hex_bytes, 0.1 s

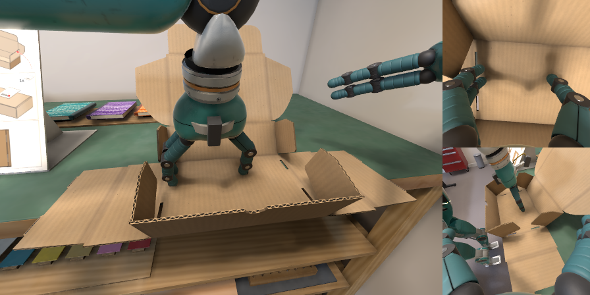R 184 63 214, -86 50 5, 8 4 100, 126, tips 0 -102 126, 12 102 129, -12 102 129. L -21 180 234, -7 96 27, 99 3 16, 104, tips 0 61 146, 12 -60 147, -12 -60 146. Base. Head -9 30. Camera 1051, 0 50 87, 100 0 0

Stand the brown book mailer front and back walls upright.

7F77D88D87E48037FE0008008008008008008008008008008008008008008008004A9800800800800800800800800800800800800800800
